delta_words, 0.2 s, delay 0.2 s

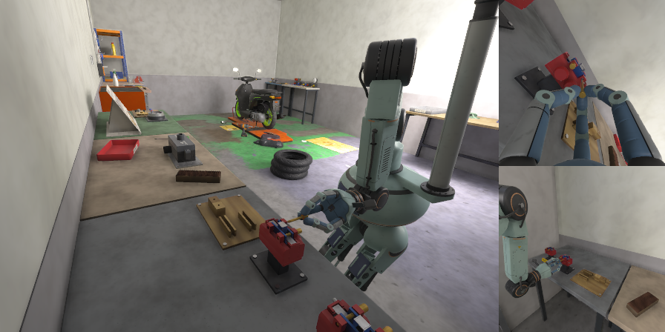R 147 320 477, -85 -3 -52, -44 -51 74, 4, tips 0 -10 146, 9 7 146, -7 5 145. Base. Camera 428, 2 38 92, 100 -4 0

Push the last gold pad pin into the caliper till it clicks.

R left 2 near 1 cw 1 open 12t500522487i474483480m523487482 B500500500
